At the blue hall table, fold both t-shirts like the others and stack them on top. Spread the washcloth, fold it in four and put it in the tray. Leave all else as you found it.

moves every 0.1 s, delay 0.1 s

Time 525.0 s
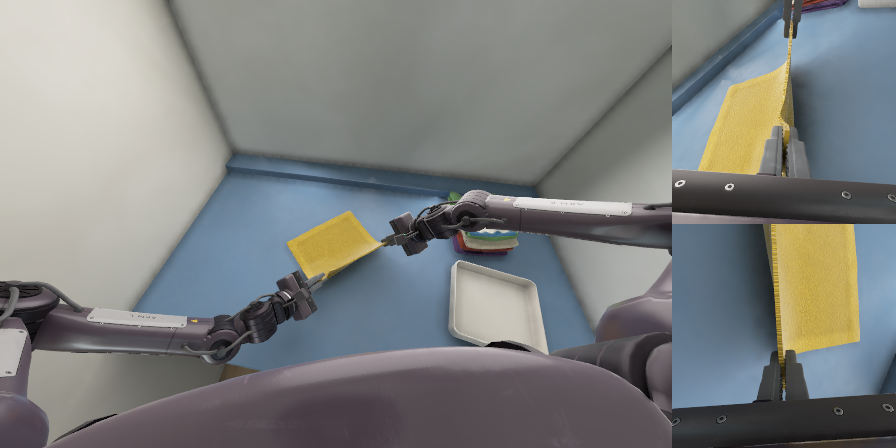C554 R539653345454585526453452574003e619552285 L492653315559546567547548426003e388579266

R515510479 L510512476499499502500
R515509478 L510511476
R515507480 L510509477
R510503488 L506505484
R504500496
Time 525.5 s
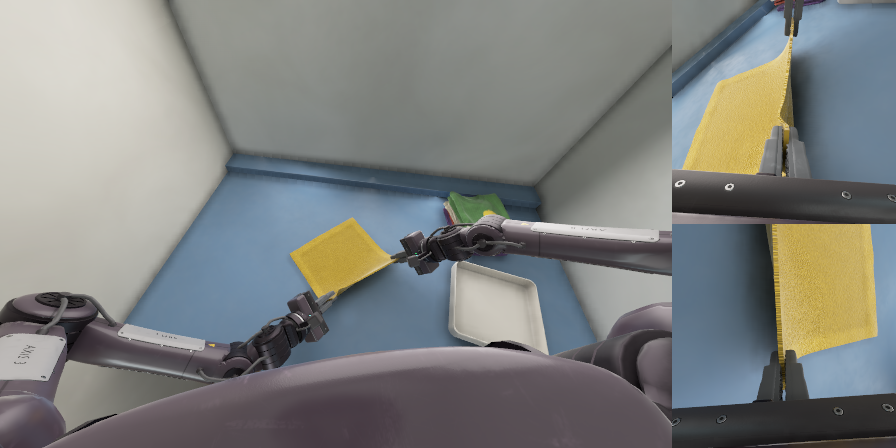C553 R546659333454585526453452574003e623554276 L499659304557547567547548426003e393589266

hold
hold
L497501497
hold
R500499499500500500500 L500499499500500500500
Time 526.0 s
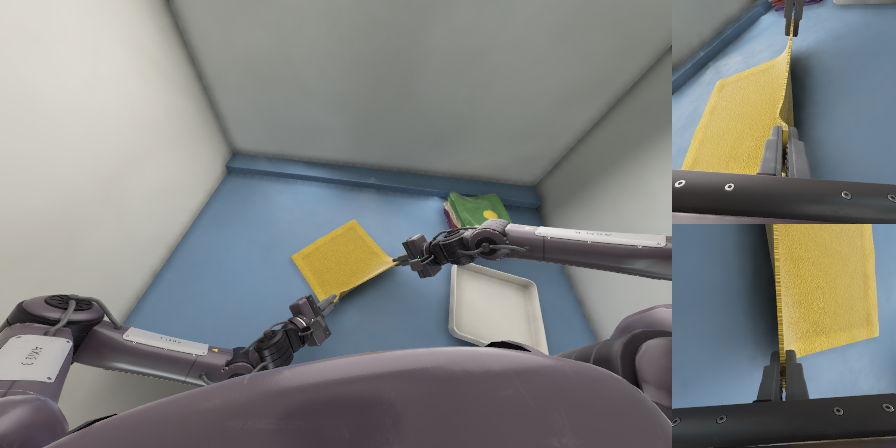C554 R547660332454585526453452574003e624554275 L499659303557547567547548426003e394590265

R499499499
hold
hold
R499499499500500500500 L499499499500500500500
hold
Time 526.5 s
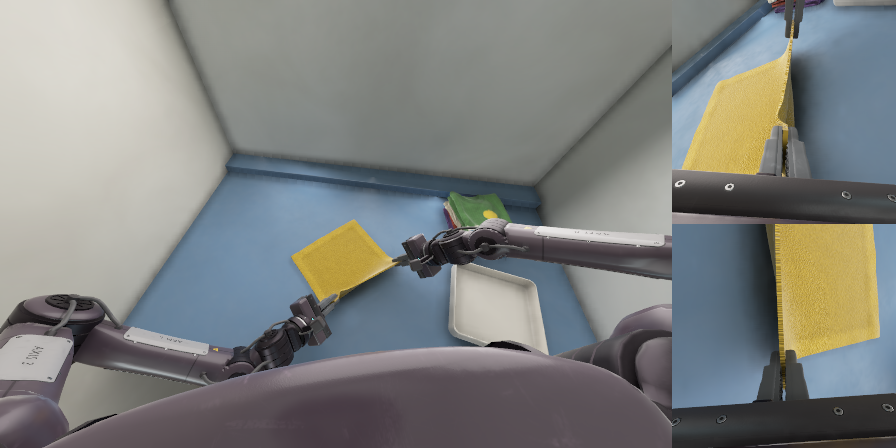C554 R546660332454585525452453574003e624554276 L500659303558547567547548426003e394590266

hold
L499500498
R500499499501500500540 L499500498500500500540
R500499499501500500540
R500499499500500500540
R500499499500500500540
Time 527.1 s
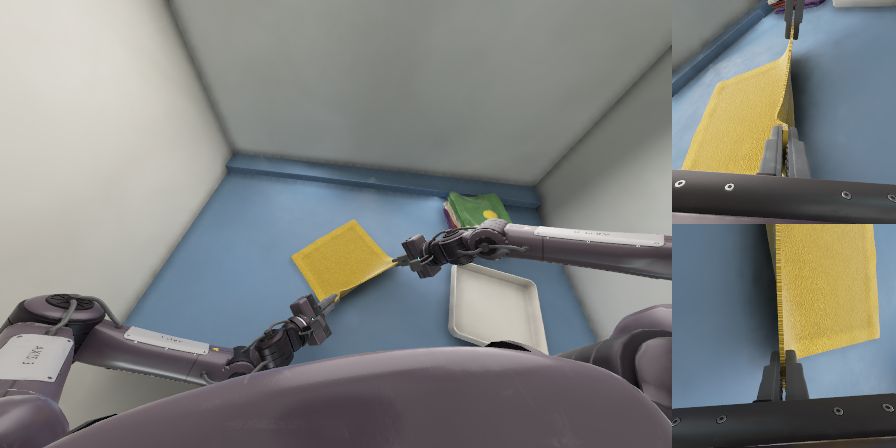C553 R546660332454585525452452574004e624554276 L500659303558547567547548426009e394590266

R499499499500500500533
hold
hold
hold
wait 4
R512490502501502501500 L486498486499499502500
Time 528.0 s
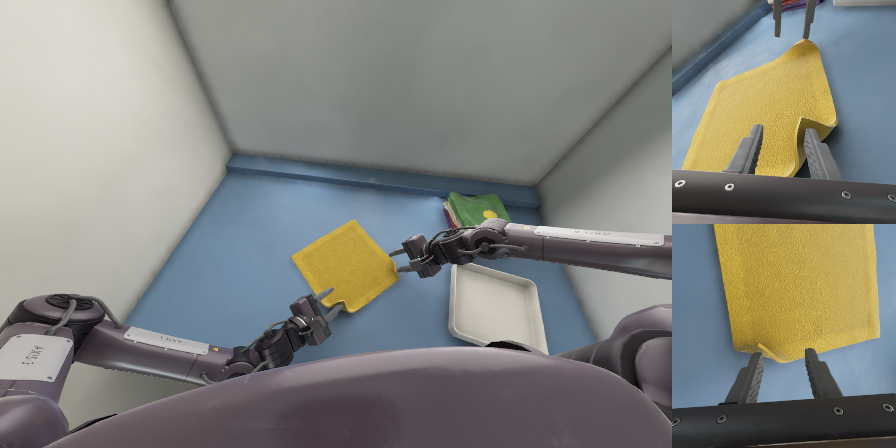C553 R546660332454585525452453574044e624554276 L500659303558547567547548426043e394589266

R524483505 L474496475498498502500
R520481505500501499500 L476492478497497502500
R509484504499500497500 L484490489495497503500
R502487506497499496500 L489487499491495505500
R500489506496499495500 L491485503488493506500
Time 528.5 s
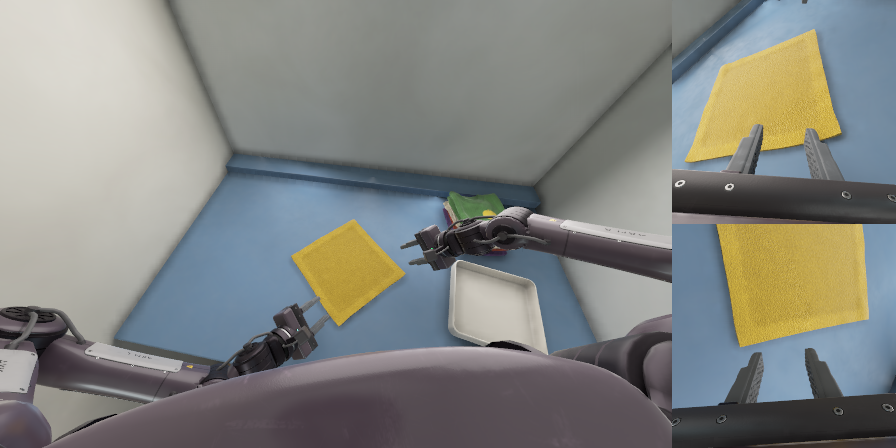C553 R554652336456586526453454575044e626552269 L490655296552554566548545425043e387585260

R499490506496499495500 L492484504488493506500
R499492504495500495500 L494485502488494507500
R498494504496500495500 L494489502489495507500
R497497505497500494500 L495494503490495506500
R496498506497500495500 L495498505490496505500e502493508
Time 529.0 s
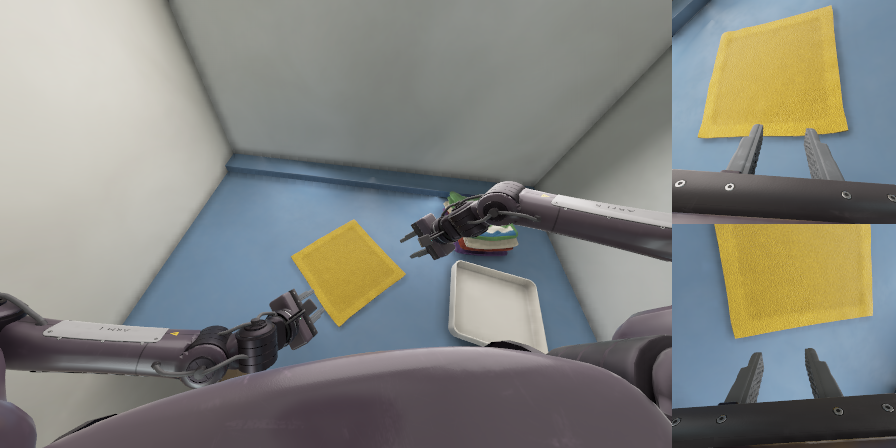C553 R554648338464592518448464578044e624551275 L487648298537573557553534422043e383576261

R494498508497500495500e491501520 L494500507490497505500
R492499508498500495500e489502522 L492501509491497505500
R489500508497500495500 L492501511490497506500e516501523
R486499511497500494500 L492500514488497507500
R484499513497500494500 L492501518486496508500
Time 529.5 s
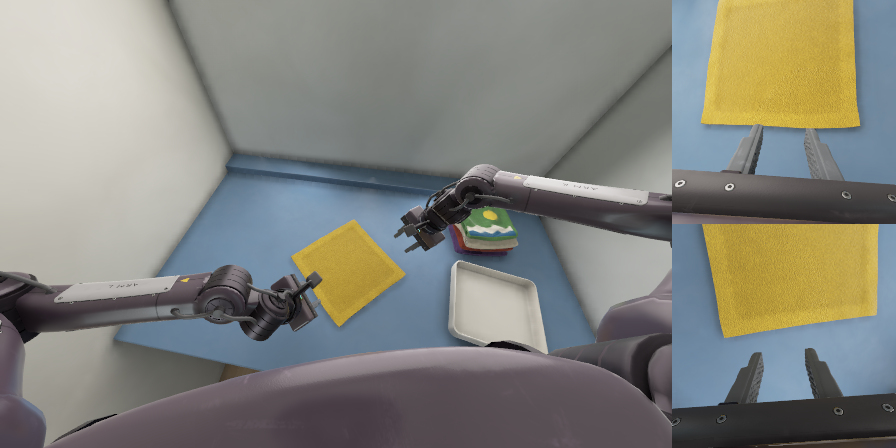C553 R550648343473596513445474580044e618551286 L484648303526585545555525420043e387575268

R483499513496500493500 L493501517486496508500e527491532
R484499510496500493500 L495501514486496508500e526488530
R484500508497501493500 L497503511486497508500e527489527
R486504507497501492500 L500505508486498508500e528487526
R486507506497500492500 L502508507486499508500e531485525
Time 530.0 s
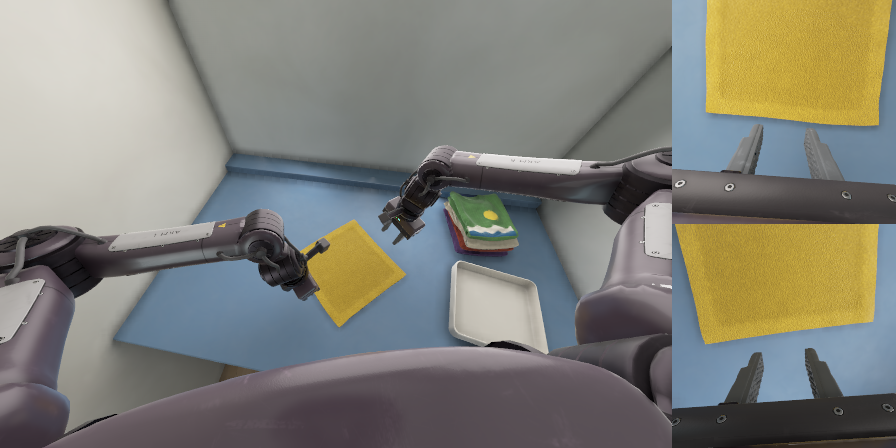C554 R541649349486599506443487581044e605550301 L481649312511597522557512419043e400570283

R486510505497500492500 L504511507486499508500e534487523
R486512505498500492500 L506513507486499507500e537488521
R489510503498500494500 L505511505489499506500e530491515
R494505500499500497500 L503505502e516496507
R498500498
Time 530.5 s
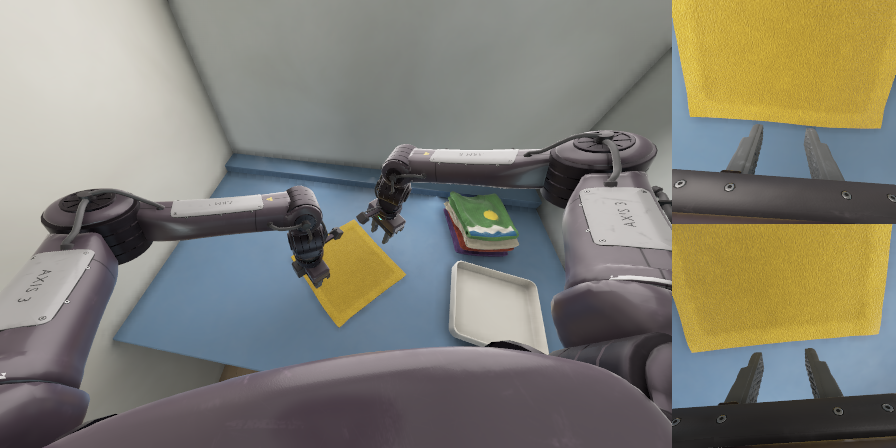C554 R535654352499600501443498582044e589551311 L483655315498600499558500419043e418564294

hold
L499499498
hold
hold
hold
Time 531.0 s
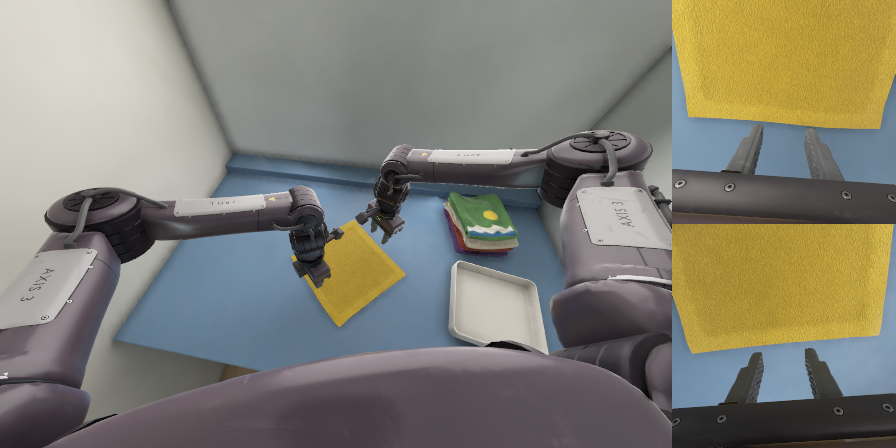C554 R535654352499600502443498582044e589552312 L484655316498600499558500419043e419563295

hold
R497508497 L501507498e504498502
R495518496499499499500 L502516499500499499500e507498503
R496522497 L502519500e504502501
R497521498499499500500 L501519500501499498500
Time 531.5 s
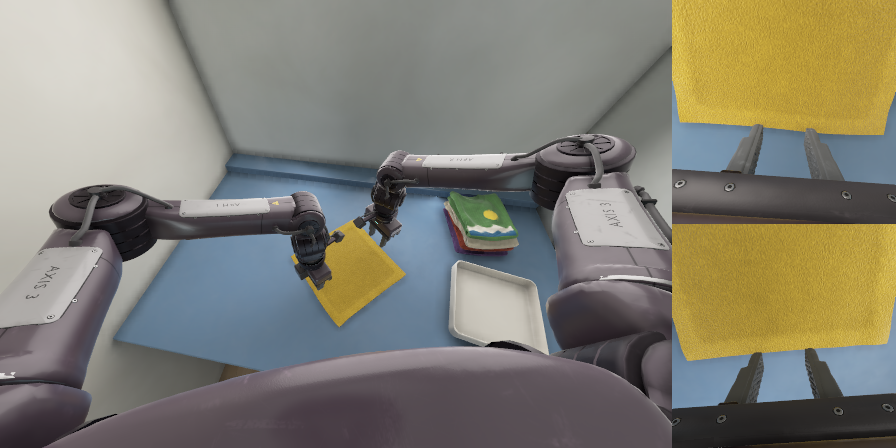C554 R533659352500600501442500581044e587553313 L484660316499600499559500419043e420563296

R498520498500499500500 L500521499
R499519498 L499520498
R499511498 L500511498
L500503499
R500499499500500500500
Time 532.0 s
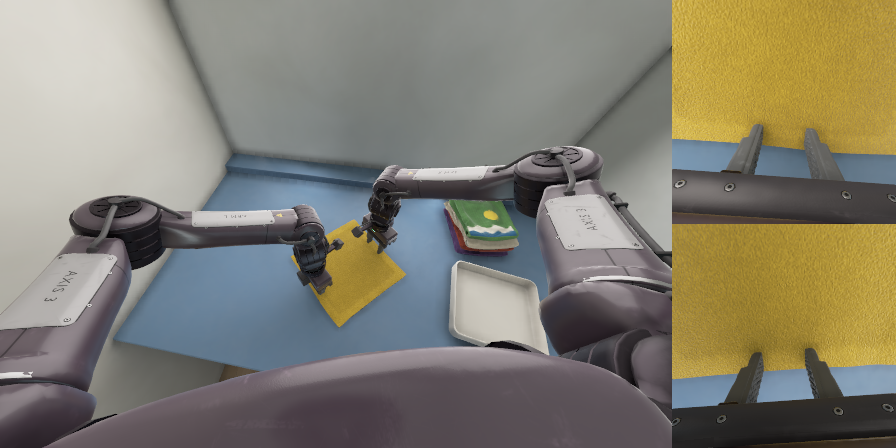C554 R533669351500600500441500581044e583559314 L485669315500600500559500420043e421567295

hold
hold
R499501499 L499501499
R499502499
R500503498 L499502499
R500503498 L499502499
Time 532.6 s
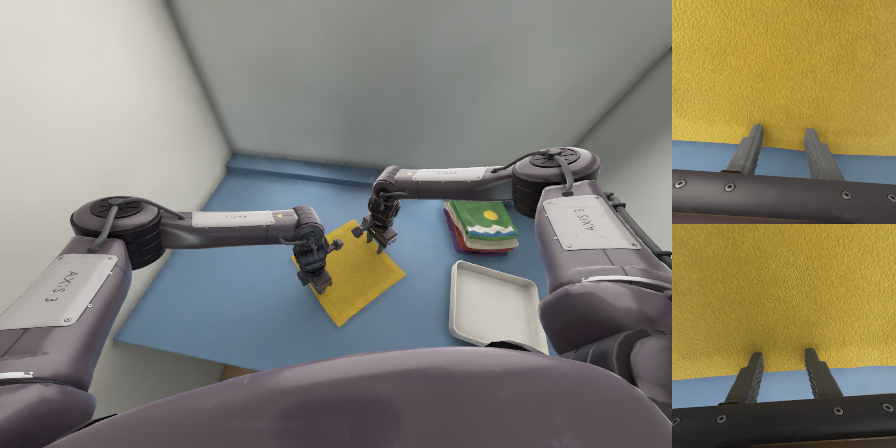C554 R533670351500600500441500581044e583559314 L485669316500600500559500420043e421568295

R500503499
R500503498
R500503498 L499502499
hold
hold
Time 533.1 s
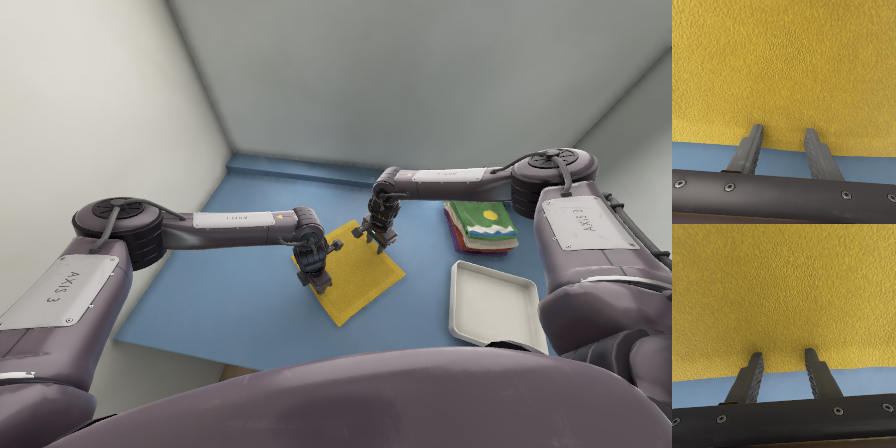C554 R533670352500600500441500581044e583560314 L485670316500600500559500419043e422568295

L500502499
hold
L499502499
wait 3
R500503498500500500497 L499502499500500500497
R500503498500500500496 L499502499500500500496
R500503498500500500508 L500502499500500500508
hold
R500503499500500500497 L499503499500500500497
hold
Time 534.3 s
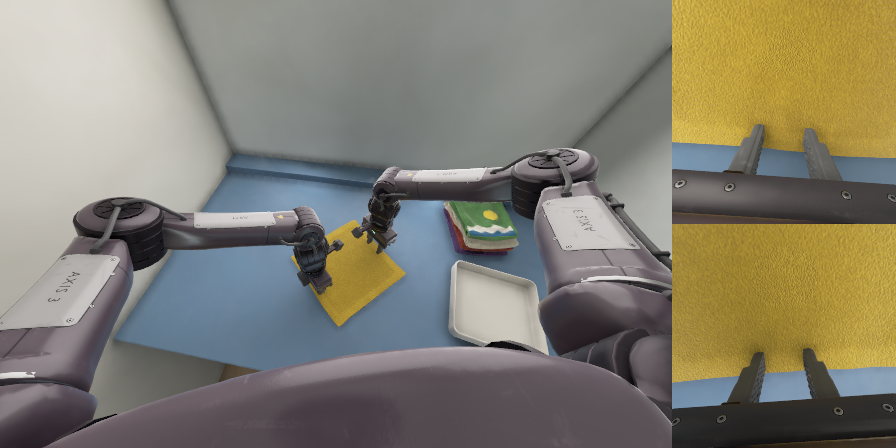C553 R533670352500600501441500581041e583560314 L485670316500600500559500419041e422568296

L499502499
R500503498500500500497
L499503499500500500508
R500503498499500500497 L499503499500500500497
L499502499
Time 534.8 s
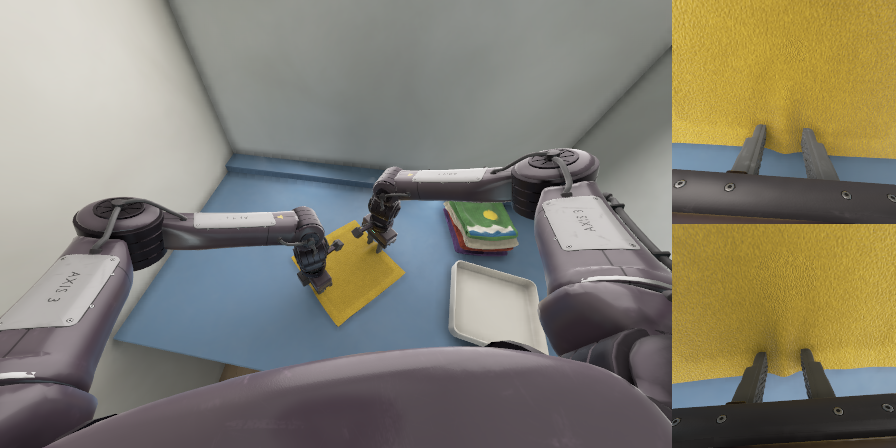C553 R533670352500600500441500581032e583560314 L485670316500600500559500419037e422568296

R500503499500500499497
L499503499500500500508
R500503498500500500497 L499503499500500500497
hold
R500502498500500500497
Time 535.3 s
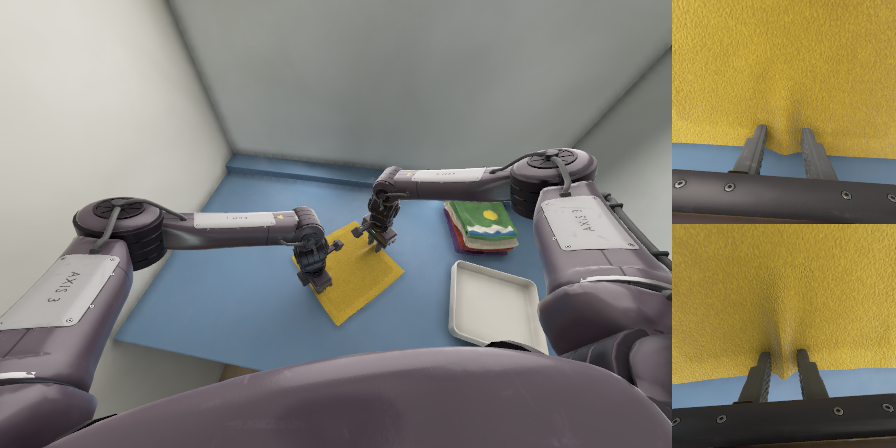C553 R533670352500600500441500581027e583560315 L485670316500600500559500419035e422568296

R500503498
R500503499500500500497 L499502499
L499502499500500500497
R500503498500500500497
L499503499500499500497
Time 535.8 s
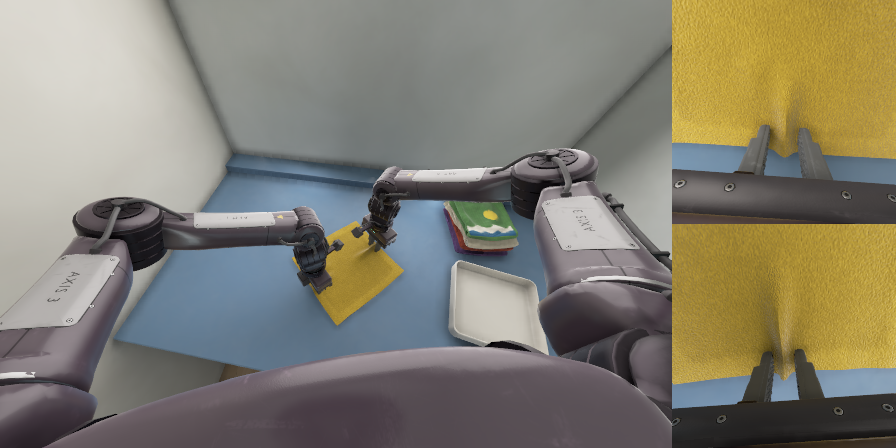C553 R533670352500600500441500581019e583560314 L485670316500600500559500419029e422568296

R500503498500500500497
L499503499499500500497
R500503499500500499497
L499502499500500500497
R500503499499500500497 L499503499
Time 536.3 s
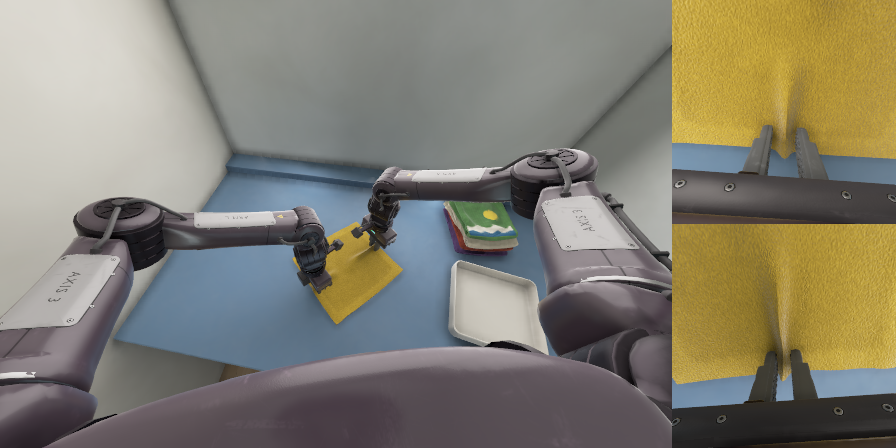C553 R533670352500600501441500581013e583560315 L485670316500600500559500419021e422568296

L499503499500500500497
R500503498500500500497
L500503498500500500497
hold
L499503498500500500497
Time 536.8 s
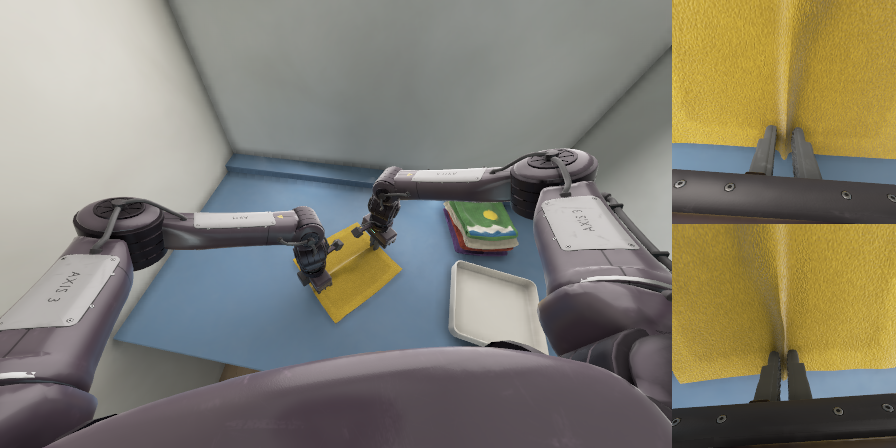C554 R533670352500600500441500581007e583560314 L485670316500600500559500419016e422568296

hold
L499503499500500500497
hold
L499503499500500500497
hold
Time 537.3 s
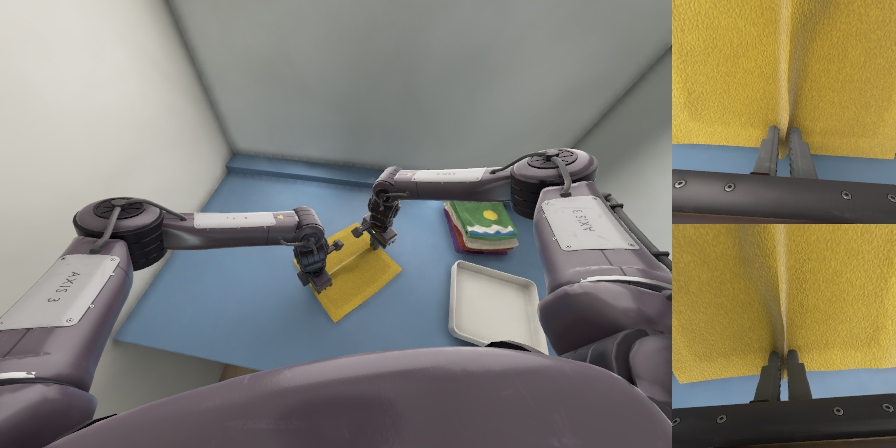C553 R533670352500600500441500581007e583560314 L485670316500600500559500419006e422568296

hold
L499504499
hold
R500503498500500500497 L499503499
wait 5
R500503499500500499508
hold
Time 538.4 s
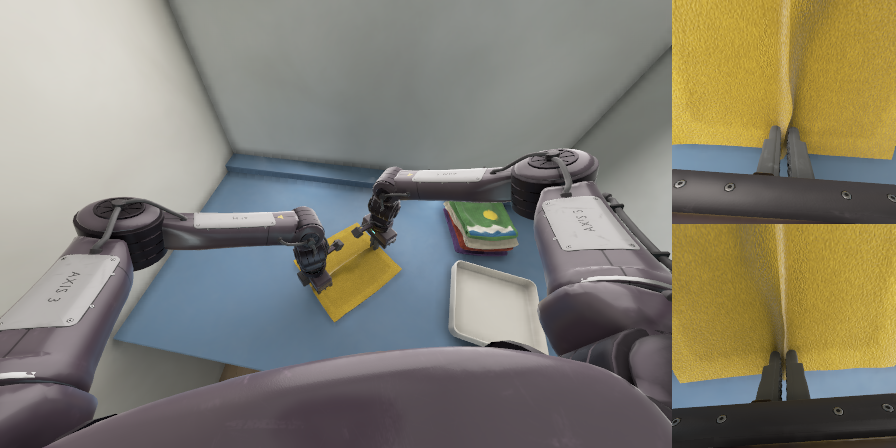C553 R533670352500600500441500581004e583560314 L485670316500600500559500419006e422568296

hold
hold
R500503498500500500508
hold
hold
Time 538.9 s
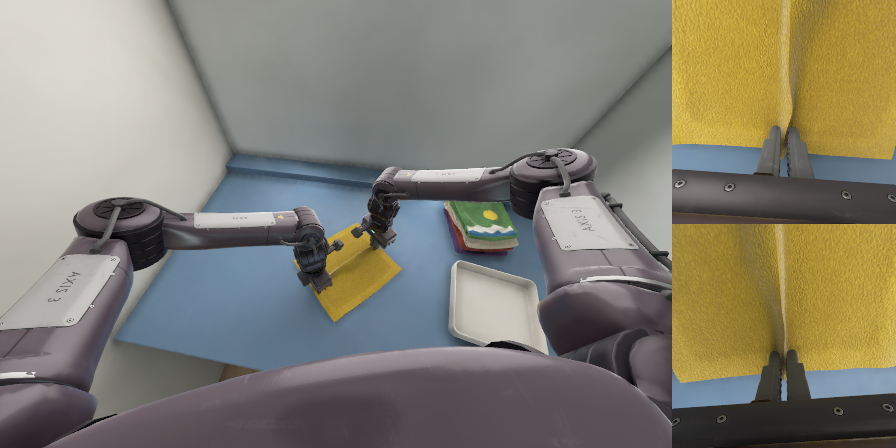C553 R533670352500600501441500581005e583560315 L485670316500600500559500419006e422568296

hold
hold
R500493498499499500506 L499493499499499500497
R501483498 L499482499
R500476499 L499476499
R499474499 L500474498
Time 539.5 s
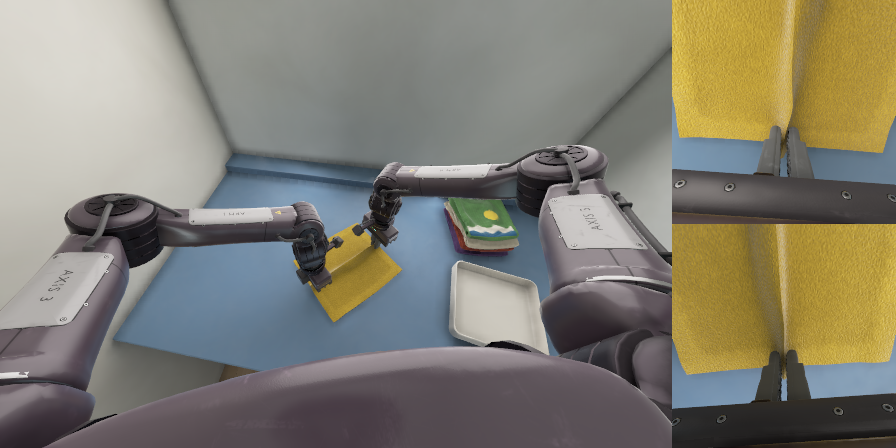C554 R533666351500600500440500580005e584558313 L485665315500600499560499420006e421566295

R499473499501500502500 L499474499502500501500
R499473500503500503506 L498474500504500502500e499480503
R498473501504500504500 L498473501505500502500e504471505
R497473501504500504500 L498473502505500503506e506468505
R498474501504500504500 L497474502505500503500e507471504
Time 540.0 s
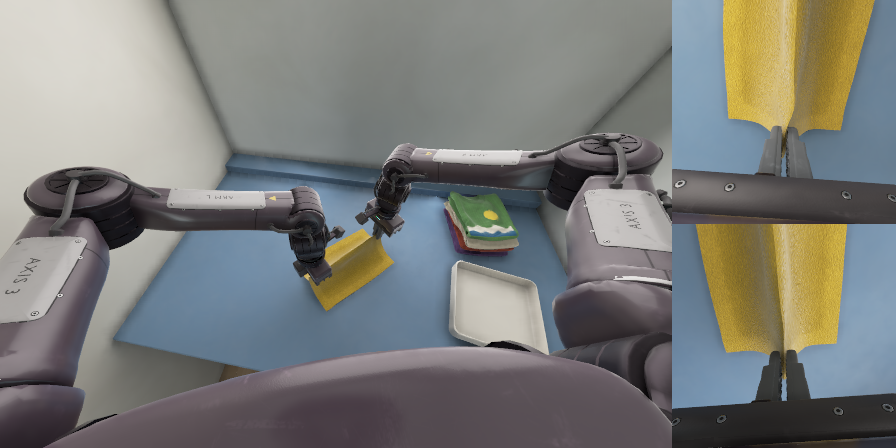C554 R533651352495600504441494580005e591552311 L484651316498600505560506420004e419556296

R497476503504499504500 L497476502505500503500e508470502
R496480504505500505500 L496481504507501503500e508473501
R496485505506501506500 L495485505508501504500e506480500
R495485510507501507500 L495486510509502504500e506485500
R495487514508501507500 L494488516510502504500e509484500
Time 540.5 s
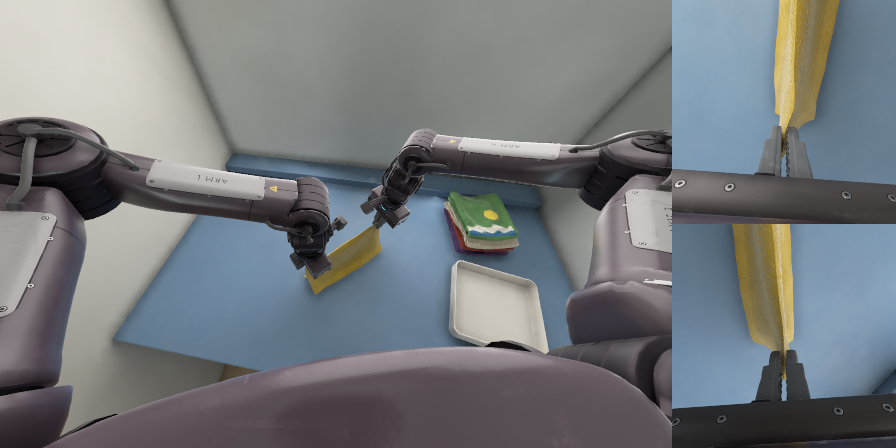C554 R531640355486598513442481579005e598548306 L482640319491598518558519421005e423541297

R494489519508501508500 L492489522510502505500e511481500
R493491522508501508500 L491490527510503505500e508484499
R493493525509501508500 L490493530511503504500e505490499
R494495525508501507500 L490495529510502504500e504496500
R496496515505501505500 L493496518506501503500
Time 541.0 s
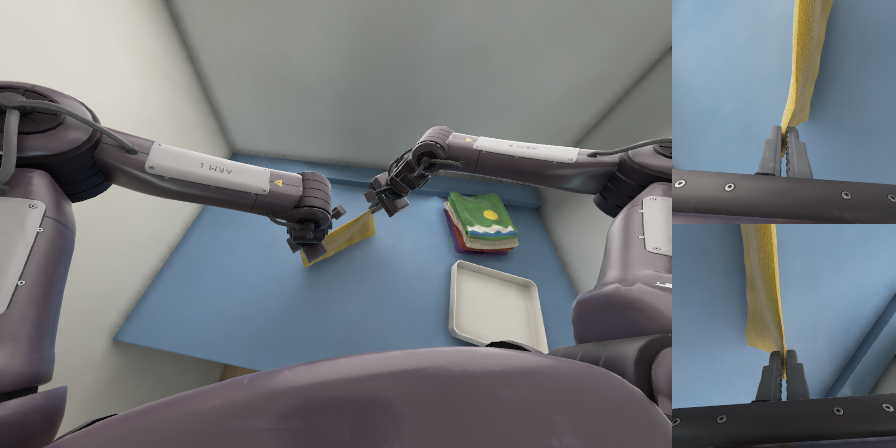C554 R528635367472592528448461576005e603549303 L478635333485592536551539423005e427532297

R498498504
hold
hold
hold
L499500499
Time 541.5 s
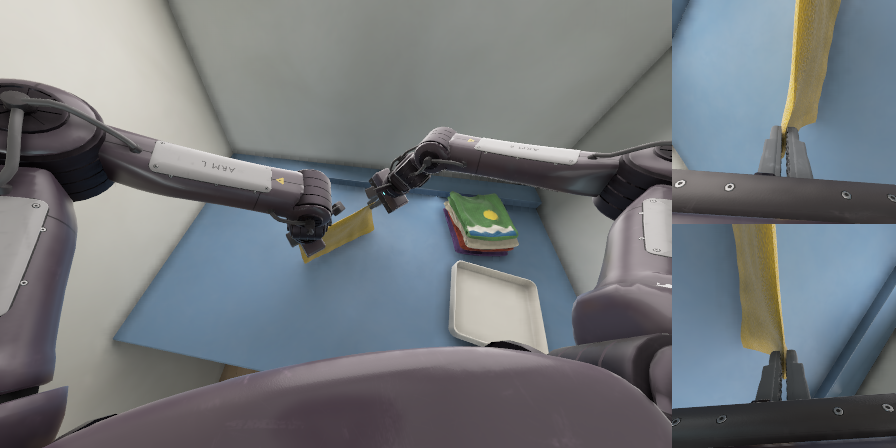C554 R527635369470590530450458575005e603549303 L477635336483590539550542424005e428532297

hold
hold
hold
hold
hold
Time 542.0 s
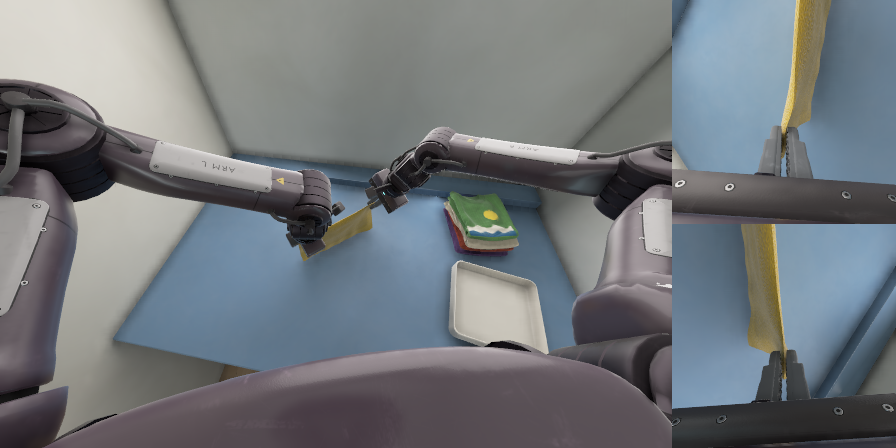C554 R527635369470590530450458575005e603549302 L477635336483591539550542424005e428532297

hold
hold
hold
hold
hold
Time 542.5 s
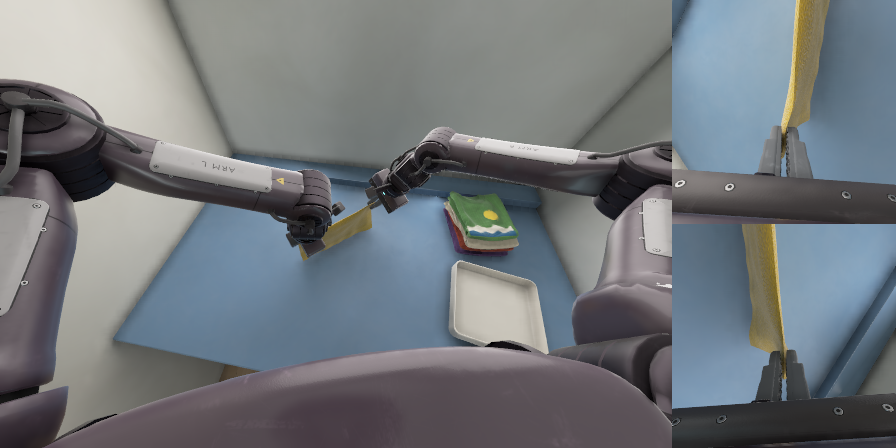C554 R527635369470590530450458575005e603549302 L477635336483591539550542424005e428532297

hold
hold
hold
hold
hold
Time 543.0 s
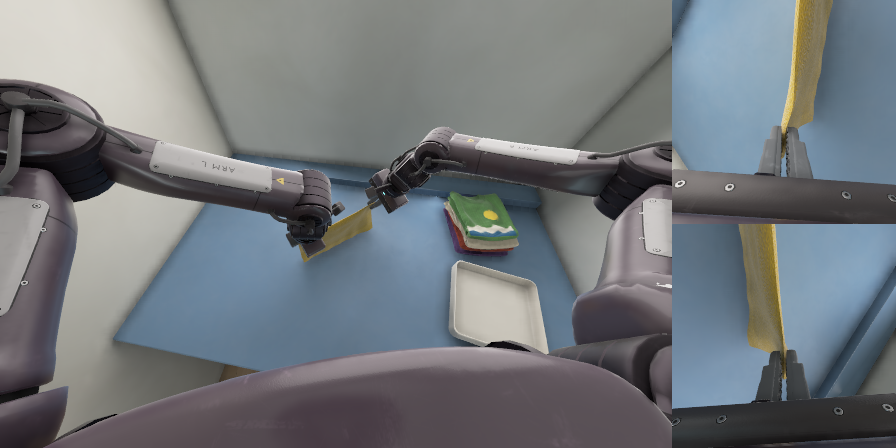C554 R527635369470590530450458575005e603549302 L477635336483591539550542424005e428532297

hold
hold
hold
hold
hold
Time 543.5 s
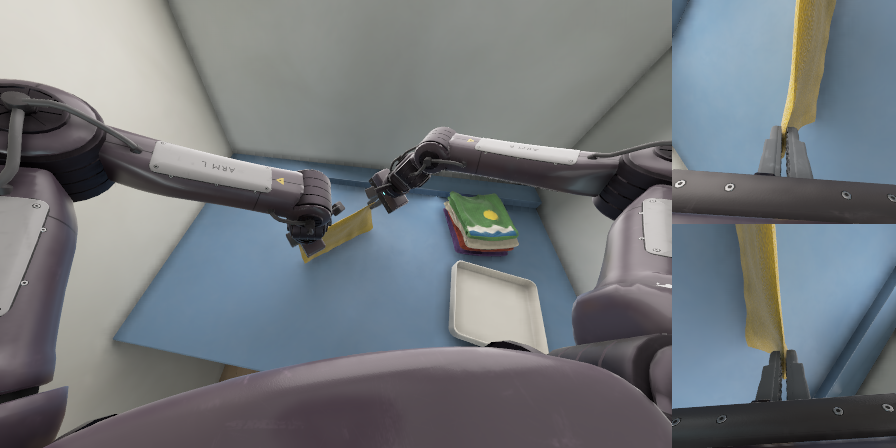C554 R527635369470590530450458575005e603549302 L477635336483591539550542424005e428532297

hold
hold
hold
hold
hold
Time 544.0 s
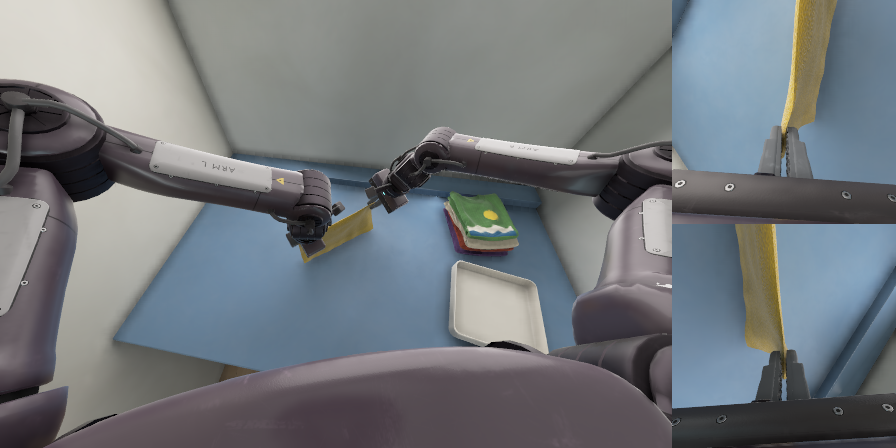C554 R527635369470590530450458575005e603549302 L477635336483591539550542424005e428532297

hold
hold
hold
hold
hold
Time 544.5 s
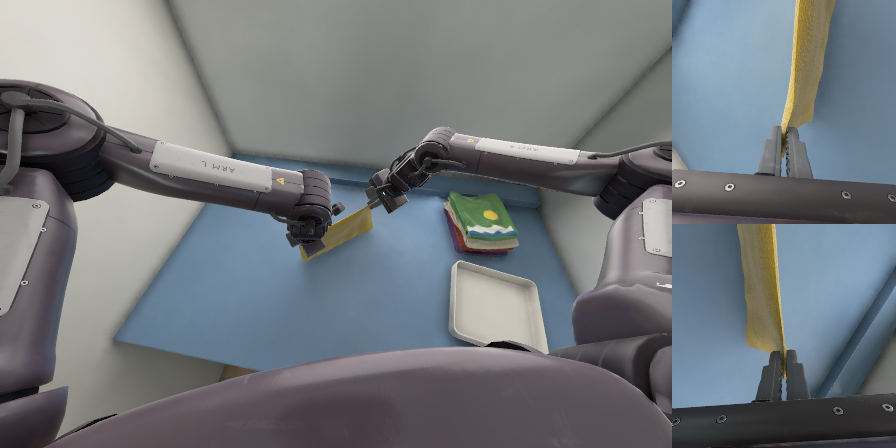C554 R527635369470590530450458575005e603549302 L477635336483591539550542424005e428532297

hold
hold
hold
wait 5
R493502508506501503500 L493503508506501503500
R487506515511501506500 L488506515511501506500
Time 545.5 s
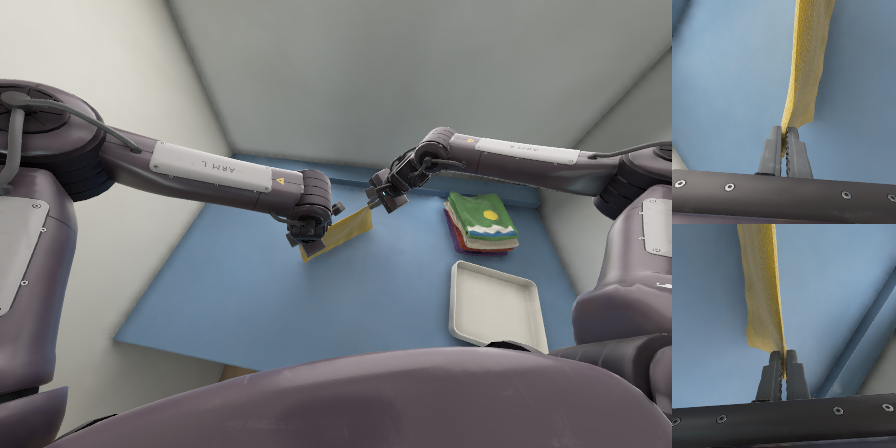C554 R527635370469590531450457575005e603549303 L476635337483590540550543425005e428532297

R490508512511500507500 L491508512512500507500
R496509505510500507500 L497509504511500506500
R502510495508500506500 L502510495508501505500
R506510488506500504500 L506511488506500504500
R507508485504500502500 L507509485
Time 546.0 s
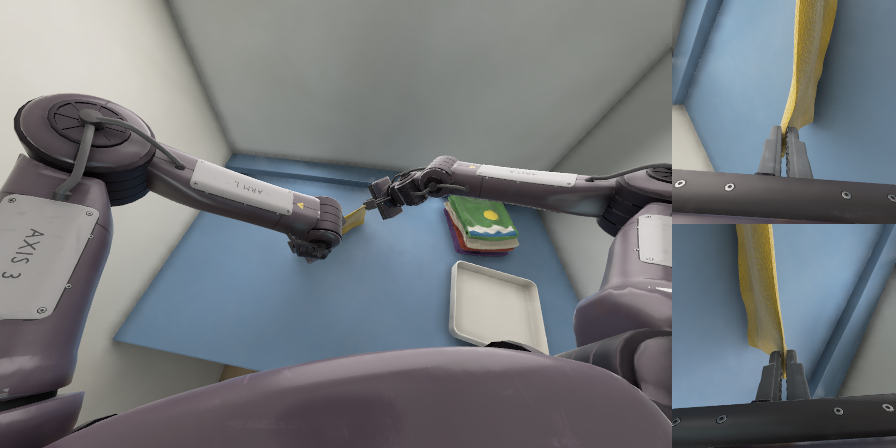C554 R524640373460579546456439566005e607555299 L474640340474579555543561434005e436536299

R508507485 L508507485
R508506485e506499493 L508506485
R508506485 L509506484
R509506484 L509507484
R509508484 L509507484
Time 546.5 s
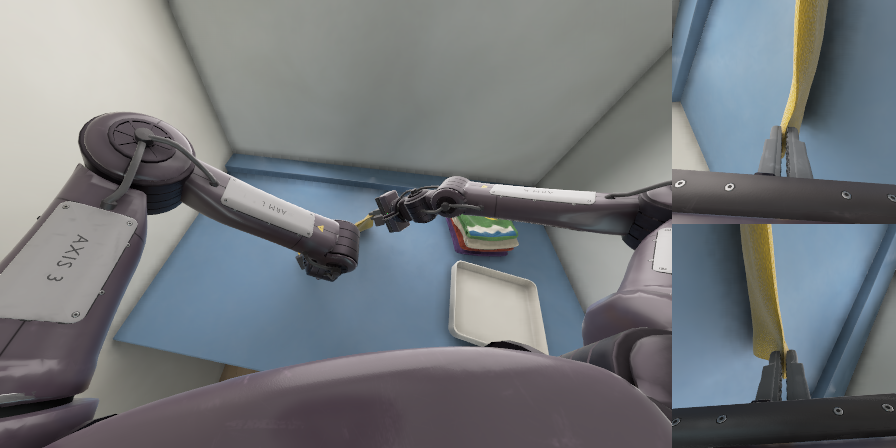C554 R529645365459578548457437565005e612556293 L479645332473578557543562435005e444541301

R508508485 L508509485
R507509487 L507510487
R504506492 L503506492
R500501497
hold
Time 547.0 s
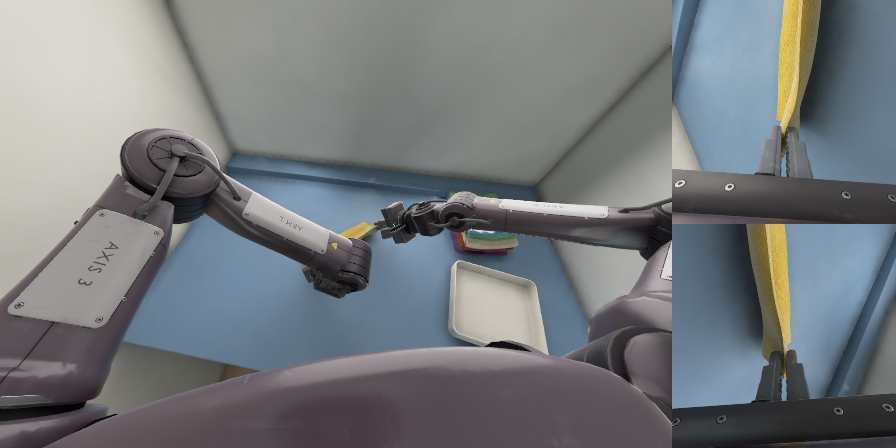C554 R533649360459578548457437565005e615557288 L483649327473578557543563435005e449546301

L499499499
hold
hold
R502502496 L502502496
R505507492 L504508492
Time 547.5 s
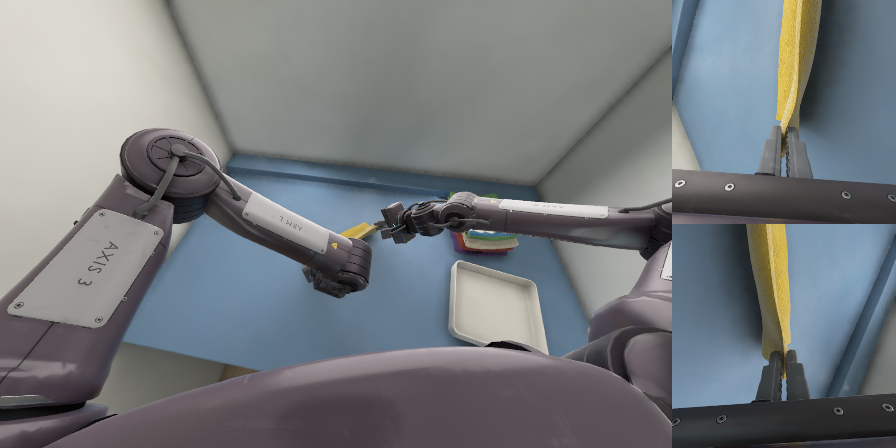C554 R533649360459578548457437565005e616557288 L483649327473578557543563435005e450546301

R506511489 L505511489501500501500
R506511488 L506511488
R506511489 L507512488
R506513489 L506513488
R506513489 L505513489
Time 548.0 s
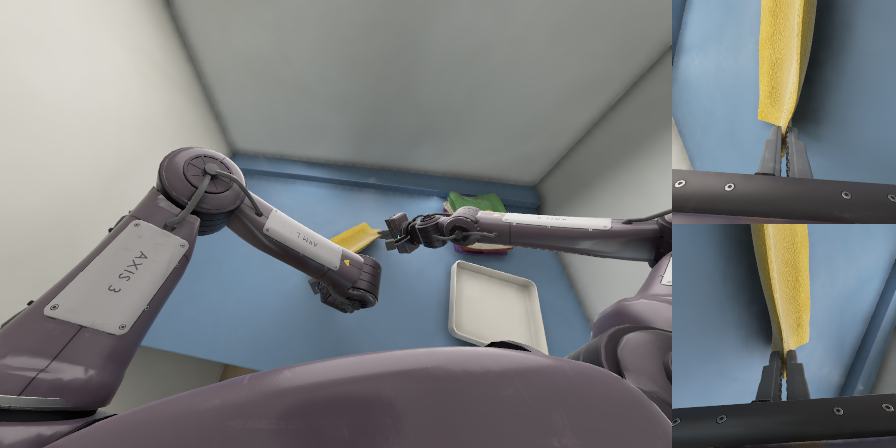C554 R537655355459578548457437565005e617559286 L487656321472577557542563435005e455552300

R505513489 L505513489
R505512489 L506512489499500499500
R506512489 L506512489
R506511489 L506512489
R506511488 L506511488e504519496
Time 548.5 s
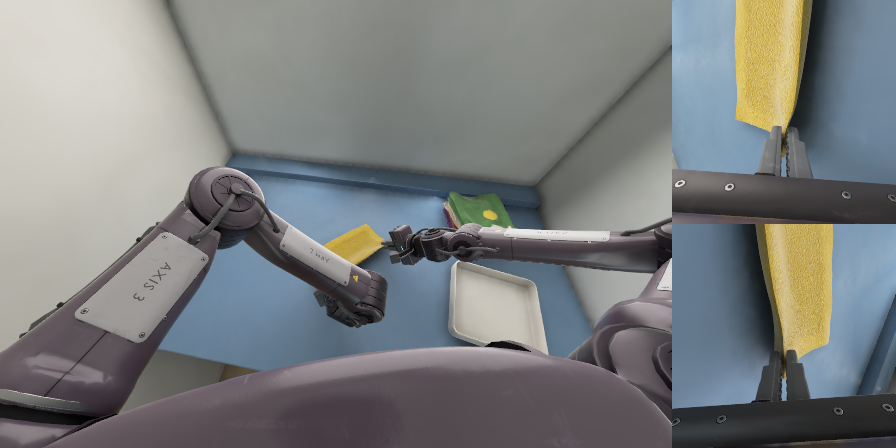C554 R540663349459578548457437565005e618561283 L490663316472578556543562435005e460558299

R505508491 L504508490e499519497
hold
hold
L499499500
hold
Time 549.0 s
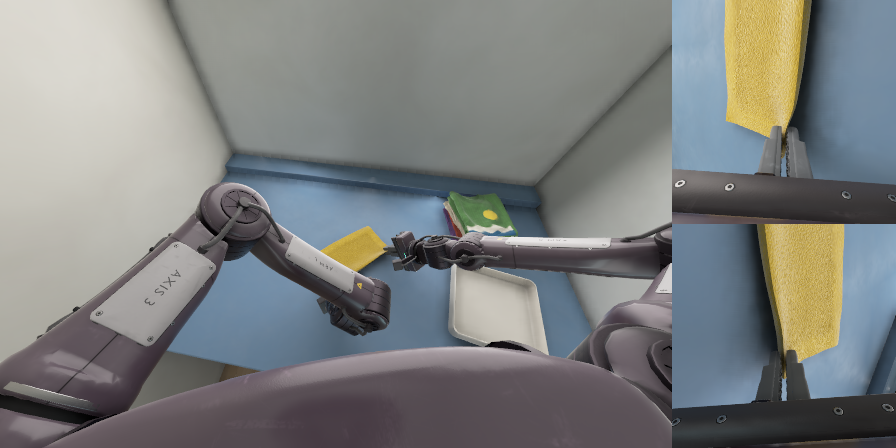C554 R542666346459578548457437565005e619561282 L492666313473578556543562435005e461564298

R499499499500500500520 L500499499501500500520
hold
hold
hold
hold
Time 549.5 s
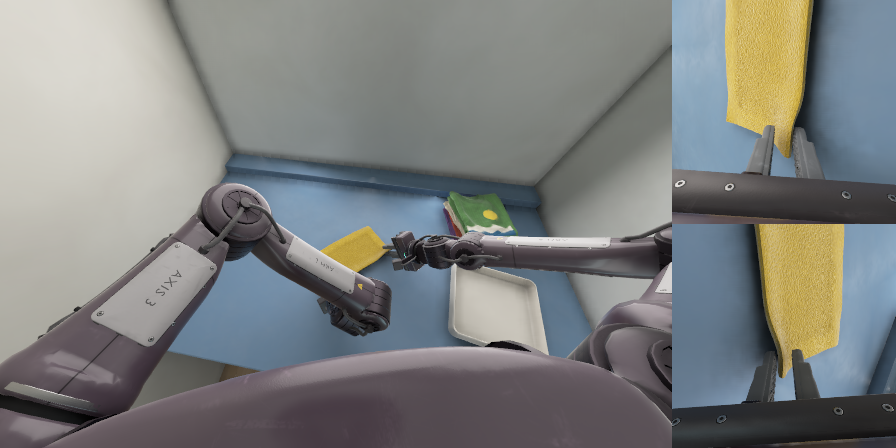C554 R542666347459578548457437565023e619561282 L492666313473578557543563435025e462564298

hold
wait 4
R508491497497500498500 L497492491497501498500
R515484496494499497500 L494485484495502496500
R516480499493498497500 L491481484494501494500e479477507
R514479501492499497500 L490479487494500494500e480469507
